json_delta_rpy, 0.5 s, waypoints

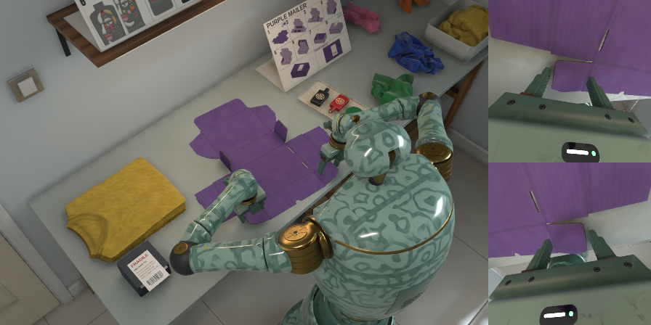R 395 -165 31, -1 17 -99, 1 -99 -17, 70. L 392 178 30, 1 -17 -98, 2 -98 17, 70. Base. Camera -279 664 1422, 50 -34 -80, -56 -83 0

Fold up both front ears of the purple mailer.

{"right": {"position": {"x": 0.8, "y": 34.0, "z": 31.7}, "rotation": {"roll": 0.3, "pitch": 0.1, "yaw": -0.5}}, "left": {"position": {"x": 1.7, "y": -34.8, "z": 32.2}, "rotation": {"roll": 0.0, "pitch": 0.2, "yaw": -0.5}}}
